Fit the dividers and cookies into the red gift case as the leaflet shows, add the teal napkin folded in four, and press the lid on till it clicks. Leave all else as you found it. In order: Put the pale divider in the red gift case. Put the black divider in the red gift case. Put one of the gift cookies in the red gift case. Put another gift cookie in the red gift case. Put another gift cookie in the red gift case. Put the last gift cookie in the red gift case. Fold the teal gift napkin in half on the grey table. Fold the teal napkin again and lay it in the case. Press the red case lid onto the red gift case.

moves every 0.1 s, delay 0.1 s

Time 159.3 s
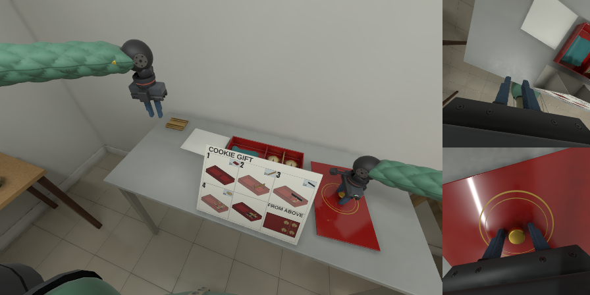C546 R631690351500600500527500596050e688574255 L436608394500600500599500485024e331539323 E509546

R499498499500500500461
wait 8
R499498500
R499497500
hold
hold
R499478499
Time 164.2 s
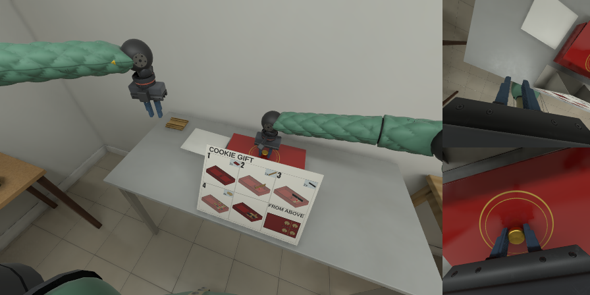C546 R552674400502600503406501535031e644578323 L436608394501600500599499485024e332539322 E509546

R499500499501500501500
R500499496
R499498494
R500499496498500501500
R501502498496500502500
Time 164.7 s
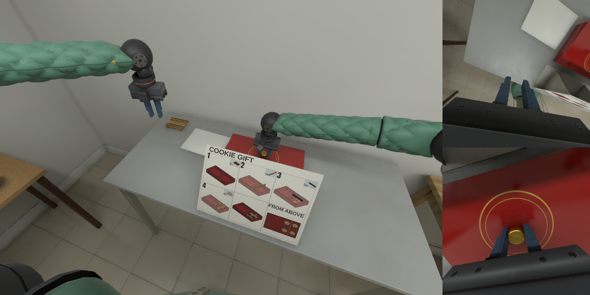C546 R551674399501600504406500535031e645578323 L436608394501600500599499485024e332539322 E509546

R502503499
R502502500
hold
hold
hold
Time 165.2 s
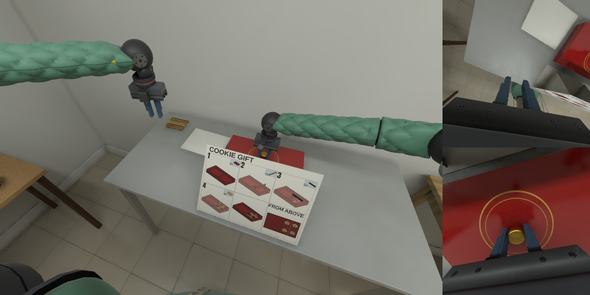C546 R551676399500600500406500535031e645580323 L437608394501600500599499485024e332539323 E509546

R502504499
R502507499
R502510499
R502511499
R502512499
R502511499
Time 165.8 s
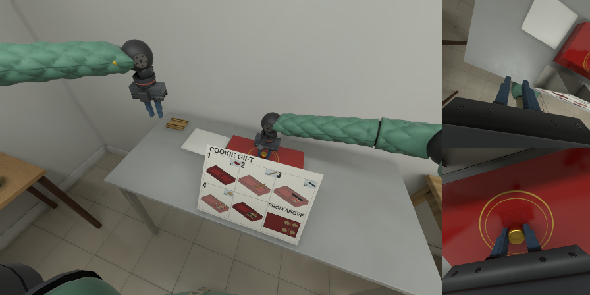C546 R551676400500600500406500535031e645580324 L437608394501600500599499485024e333539324 E509546

R502506499e494504504
R502501499e495501504
R502500499e495501504
hold
hold
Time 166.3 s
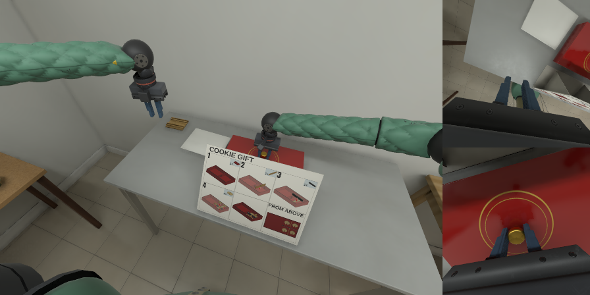C546 R551676400499600500406500535031e645579323 L437608394501600500599499485024e333539323 E509546

hold
R502500498500500500524
R502496498
R501480498
R501461499
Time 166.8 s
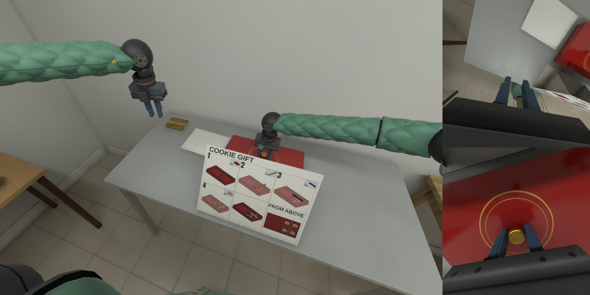C546 R551676399500600500406500535046e645579323 L437608394501600500599499485024e332539323 E509546

R501449499e502478503
R500446498e502475503
R500445498e502476502
R500447499e499480503
R501455499e498484503
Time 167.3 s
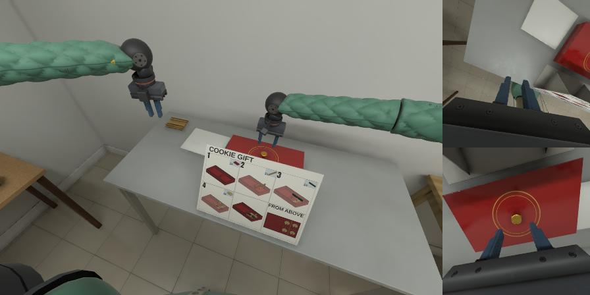C546 R551651399500600500406499535055e649566322 L436607394501600500599499485024e332539322 E509546

R501468499e498488503
R501482499
hold
R501497499
hold
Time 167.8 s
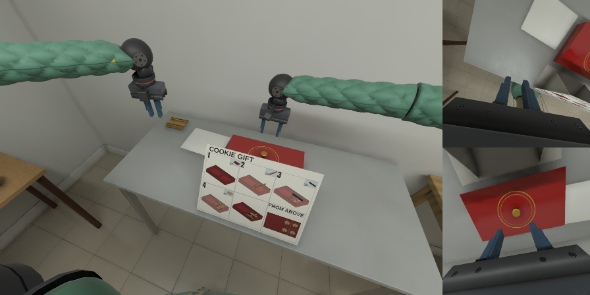C546 R551636399500600500406500535055e650559321 L437607394501600500599499485024e332539322 E509546

hold
hold
R501500498
R502500498
hold
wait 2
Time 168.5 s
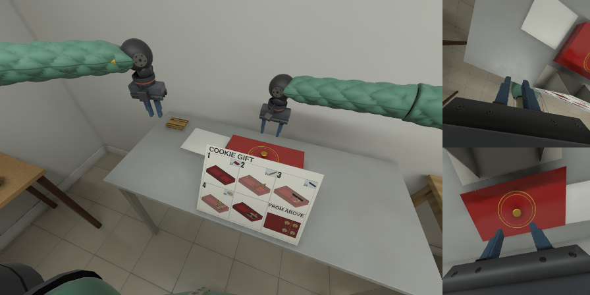C546 R551636399500600500406500535055e650560321 L436607394501600500599499485024e332539322 E509546

hold
hold
hold
hold
hold
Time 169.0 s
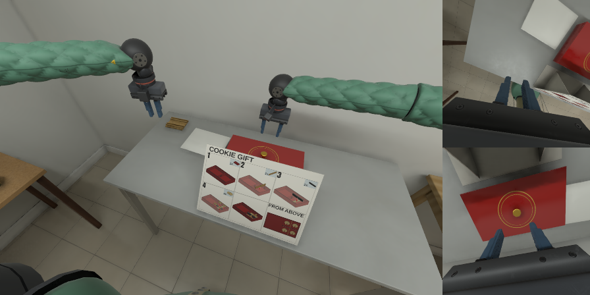C546 R551636399500600500406500535055e650560321 L436607394501600500599499485024e332539322 E509546

hold
hold
hold
hold
hold
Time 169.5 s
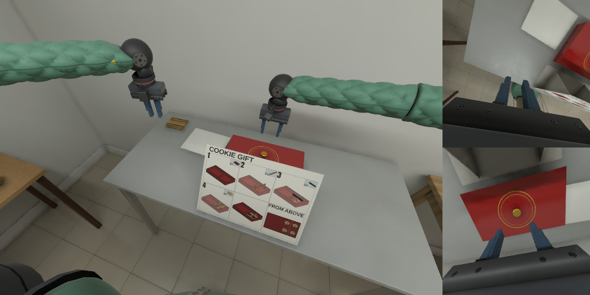C546 R551636399500600500406500535055e650560321 L436607394501600500599499485024e332539322 E509546

done
